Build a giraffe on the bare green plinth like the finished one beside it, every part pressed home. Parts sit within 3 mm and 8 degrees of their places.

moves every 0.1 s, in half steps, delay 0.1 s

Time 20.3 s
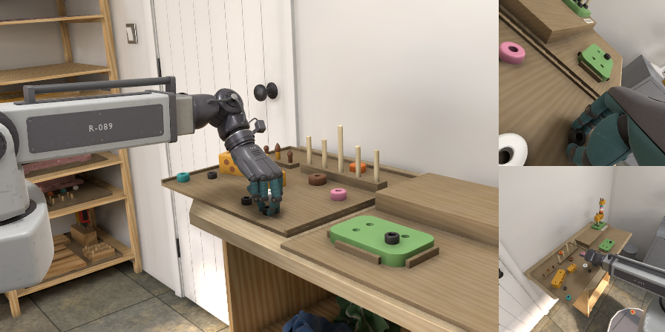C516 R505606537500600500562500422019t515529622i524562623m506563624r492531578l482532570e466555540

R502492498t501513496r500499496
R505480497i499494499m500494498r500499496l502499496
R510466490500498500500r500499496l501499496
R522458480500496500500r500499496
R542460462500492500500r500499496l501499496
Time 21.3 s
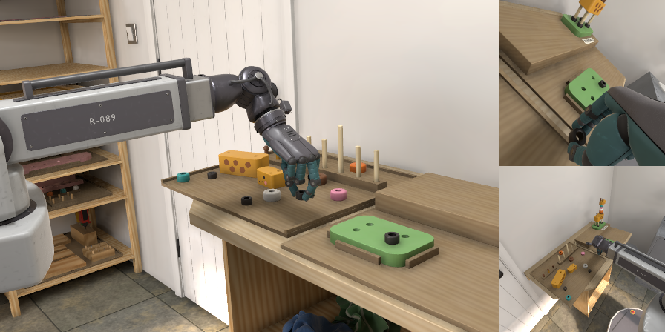C516 R524593519499600500573501431017t515531622i524562623m507563623r492528568l484530559e479544525

R585490421500482498500
R587492422498482498500r500501498
R587494422498480498500
R585498423500482498500
R580502428500484498500r499501498
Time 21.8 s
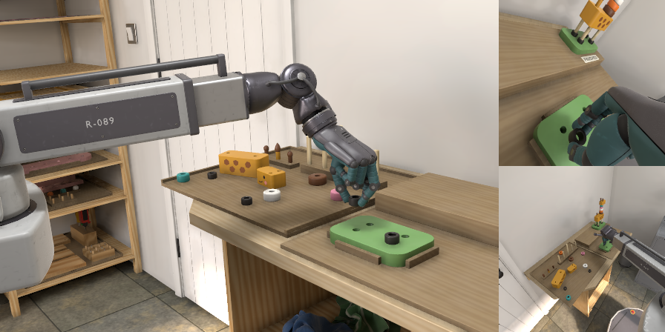C516 R547591498499600500584501445017t515531622i524562623m507563623r492528565l483531557e496542506

R570506437500486498500
R555512450498488498500
R540518463498490500500
R525518478
R515512489500498498500
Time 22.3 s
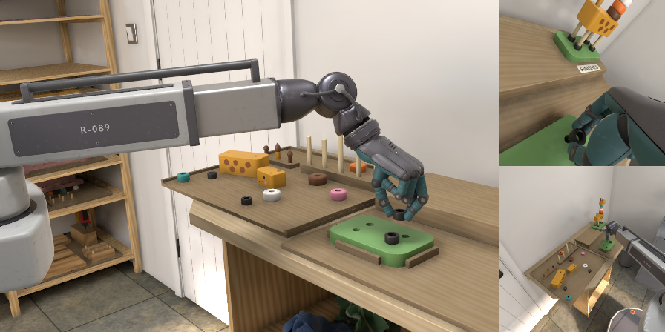C516 R562593484499600500589501455017t515531622i524562623m507563623r492529565l483531557e510543491

R507506497
R502502500500500500500
hold
R500500500
hold
hold
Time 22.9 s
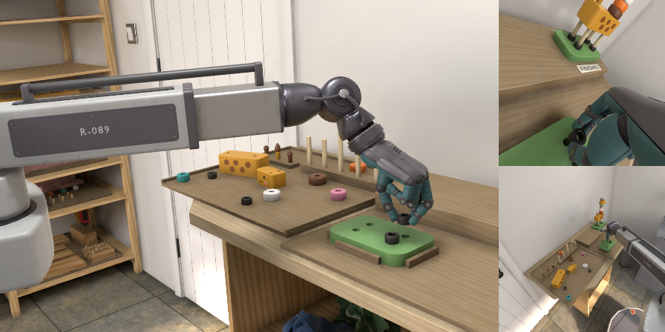C516 R563595484500600500589500455017t515531622i524562623m507563623r492529565l483531557e512545489

R504510501
R504520501
R502522500
R502520500
R502516500
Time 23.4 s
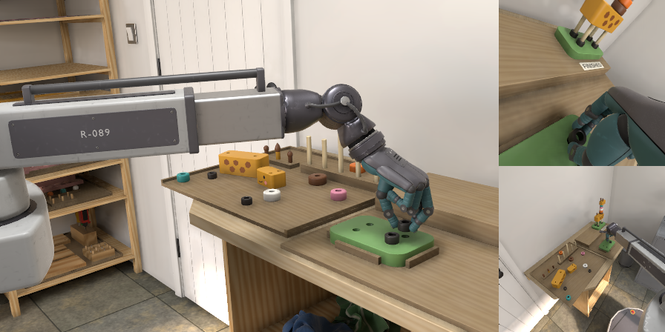C516 R563598484500600500589500455017t515531622i524562623m507563623r492529565l483531557e512548490

R502510500t501509497i499496499m499495498
R500506500t500503499i500499499m500498499r500500499
R500504500t500499500i500501500m500501500r500500501l500500501
Rr499500500l499500500
Ri500501500m500501500r500500499l500500499
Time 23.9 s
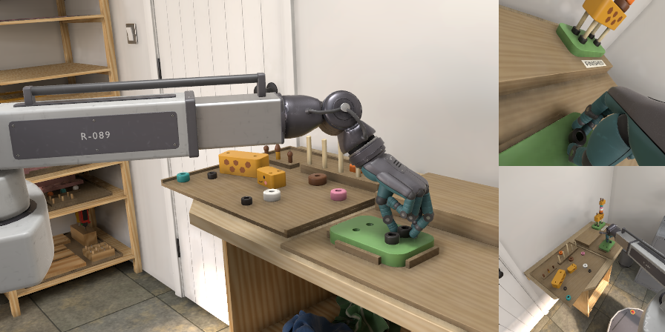C516 R563600484500600500589500455019t515529622i524563623m507564623r492529565l483531557e512550490

Rt500499500i500501500m500501500r500500499l501500500
Rt500497500i500503500m500503500l501500500
Rt500493500i500509500m500507500r500500503l500499504
Rm500507500r500499505l500500506
R502498500t500496500r500502509l500500509
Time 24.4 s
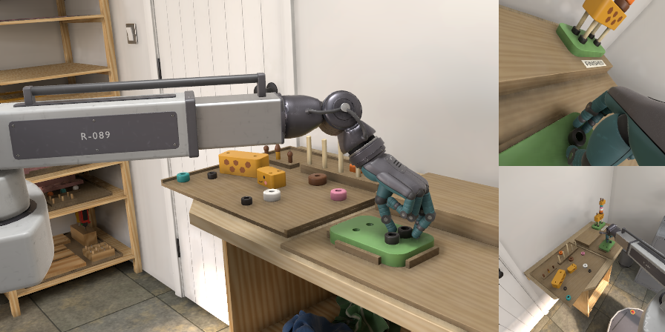C516 R563600484500600500589500455030t515525622i524569623m507570623r492529567l483531558e512550490

R500486500t500499500i499502500l500501505
R497472504l500500506
R485458515500502500500r499501504l500501506
R469454533500504500500t500499500i500501500m500501500
R448464557500506500500l500501502
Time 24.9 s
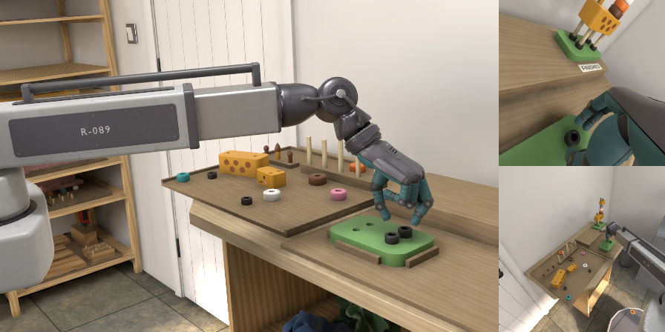C516 R561594486500600500589500454035t515522622i523573623m507573623r491531576l482531568e511545491

R430478574500508500500i500501500r500500501l500501502
R422488582500508500500t500499500i500501500
R419494586500508502500
R417500587500508502500
R417502587502508502500
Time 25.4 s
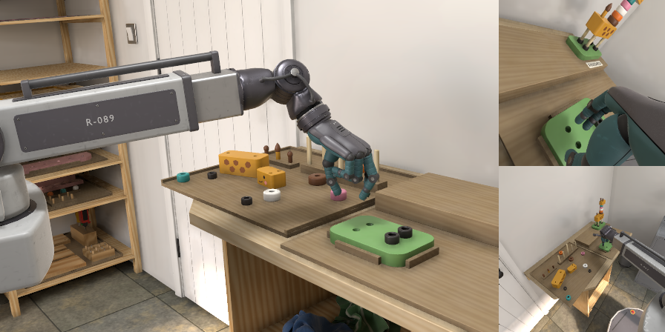C516 R541589506500600500585499448038t515521622i524574623m507574623r491531579l482532570e494540508

R418504585502510502500
R418508585502510502500
R418512585500508502500
R418514585500508502500
R419516588502508502500
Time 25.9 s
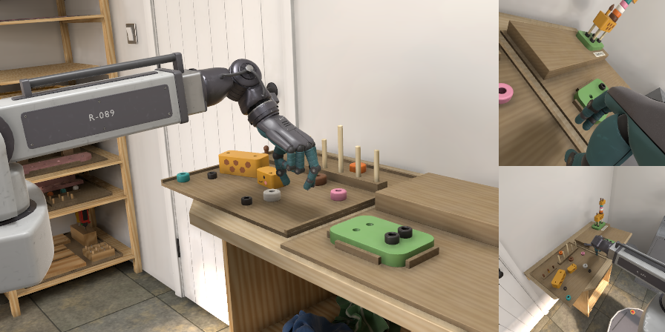C516 R518590529501600499581499441038t515521622i524574623m507574623r491531579l482532570e475541527

R422518584502508502500
R427518577502508502500
R436518567502508502500
R451520553502506502500
R463522540500504502500
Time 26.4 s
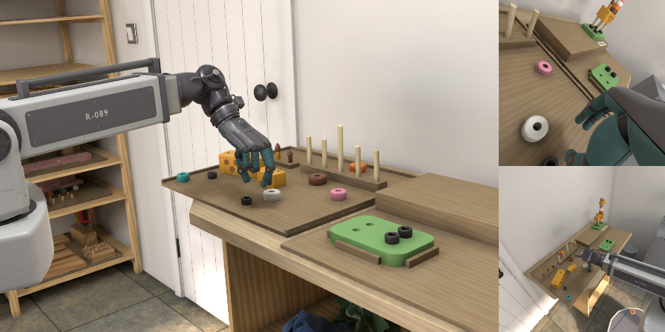C516 R500594548501600500576499436038t515521622i524574623m507574623r491531579l482532570e459545545

R479516524
R489510512
hold
hold
R502500500
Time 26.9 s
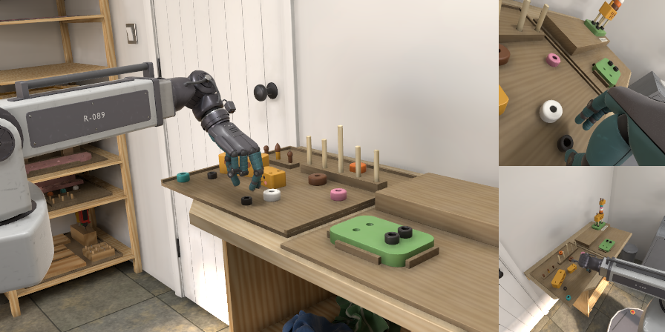C516 R494598554500600499575499434038t515521622i524574623m507574623r491531579l482532570e454548551

hold
R502502498
R502510498
R502520498502502500500
R502526498
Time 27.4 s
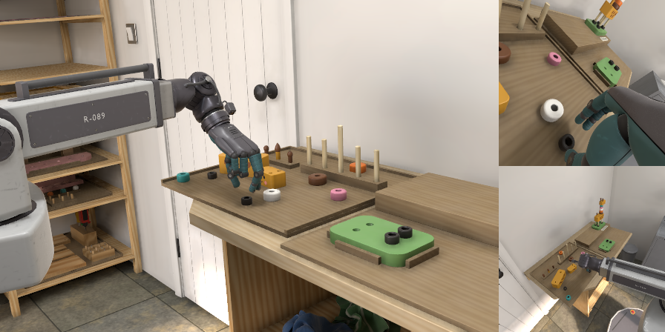C516 R494599554500600500575500434038t515521622i524574623m507574623r491531579l482532570e454548551

R502528498
R502526498
R502522498
R502516498
R502510500
